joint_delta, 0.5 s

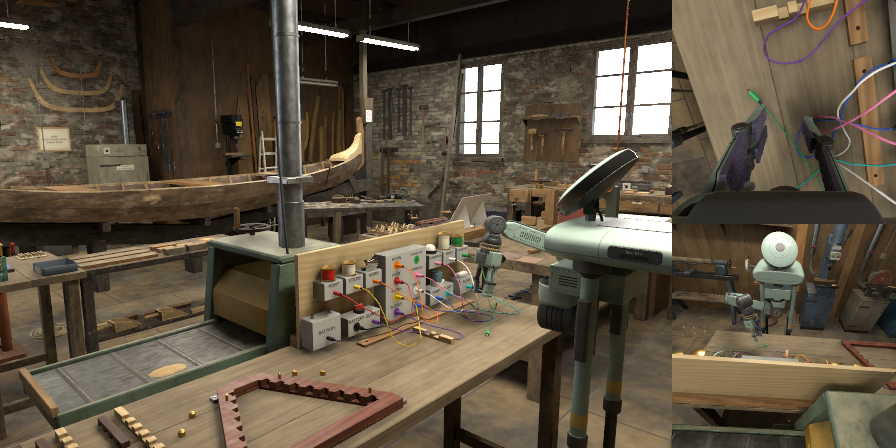R joints 88 101 -59 120 124 -99 -35, 560 -108 146, 6 22 -97, 97 -24 1, 45. Torso joints 581. Base. Camera -389 1554 698, 71 -69 -16, -70 -72 -2

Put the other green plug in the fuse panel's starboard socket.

R487463439597507504188500 B500500500
